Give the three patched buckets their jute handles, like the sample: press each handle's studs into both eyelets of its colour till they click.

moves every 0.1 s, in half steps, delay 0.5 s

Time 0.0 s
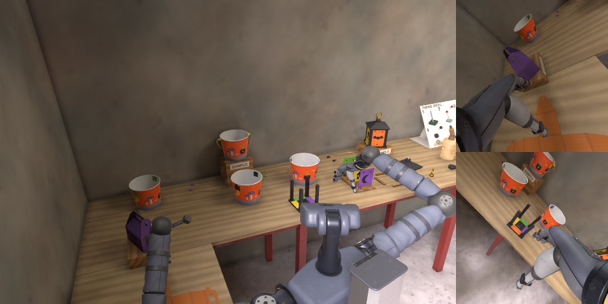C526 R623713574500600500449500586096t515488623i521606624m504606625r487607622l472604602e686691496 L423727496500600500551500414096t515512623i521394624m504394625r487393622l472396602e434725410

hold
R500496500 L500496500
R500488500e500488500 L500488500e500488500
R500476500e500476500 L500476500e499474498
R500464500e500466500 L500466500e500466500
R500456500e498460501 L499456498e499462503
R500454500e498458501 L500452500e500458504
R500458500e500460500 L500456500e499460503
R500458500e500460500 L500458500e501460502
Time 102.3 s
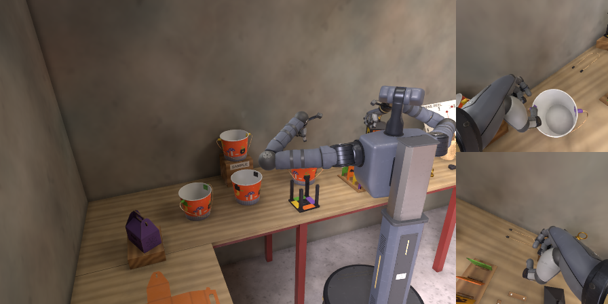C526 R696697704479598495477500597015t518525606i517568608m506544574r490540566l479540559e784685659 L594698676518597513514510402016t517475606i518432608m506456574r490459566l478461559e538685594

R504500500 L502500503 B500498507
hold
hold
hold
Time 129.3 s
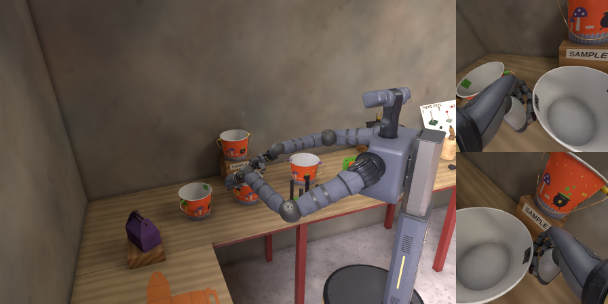C526 R527740661480598497441491580000t510536605i519556608m507545563r490543556l478542551e629693667 L496740627511591539588509453000t513464605i519444608m506455563r490457556l478458551e554713530

R503498498501484497500e509492516 L501500502498520501500
R505498502502484499500 L497500499499520503500e495488503
R506498503500488500500 L496500497499516503500
R505500504500492500500t507515491i503485490r500500499 L495500496498510501500
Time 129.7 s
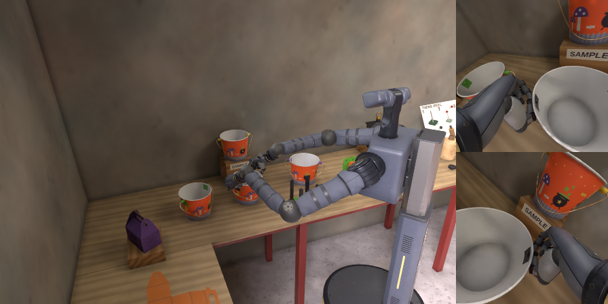C526 R527740661479598498442490581000t510536605i519556608m507545563r490543556l478542551e629693667 L496740628511591539588509453000t512464604i519444608m506455563r490457556l478458551e554713530

Rt504511494i502489493m500501499l501500499 L496500497500506500500
Rt502508496i501492495
R501500502
Ri498492495
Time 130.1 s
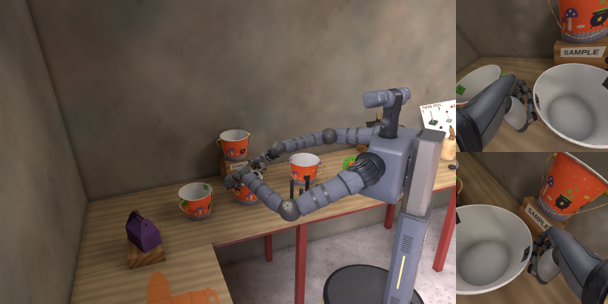C526 R528740661481598496433490574000t514535605i519556608m507545563r490543556l478542551e631693671 L495740627515592537581510442000t514464605i519444608m506455563r490457556l478458551e553711530

Rm500499501l500500501
Rt501507496
hold
hold
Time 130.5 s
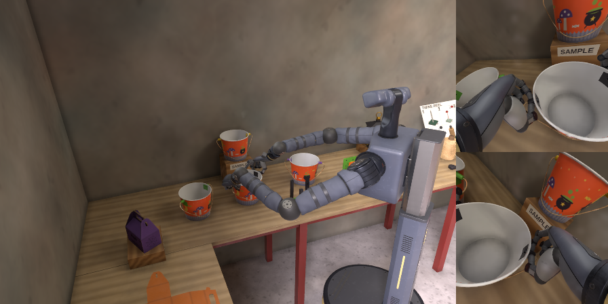C526 R528740661481598495431490572001t518535606i522556608m507546562r490543555l478542550e632693673 L495740627517592536578510438000t515464605i519444608m506455563r490457556l478458551e553710531

R504500503 L503498501500498500500
R508500507 L503500501500496500500
R512498514 L503500501500496500500
R516492516 L504500503500496500500
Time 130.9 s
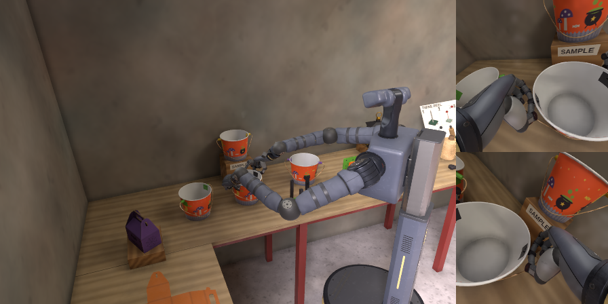C526 R529740661481598495431490572001t518535606i519556608m507545562r490543555l478542551e632693673 L495740627517592536578510438000t515464605i519444608m506455563r490457556l478458551e553710531

R515482515
R510472510
R506474506
R504480503
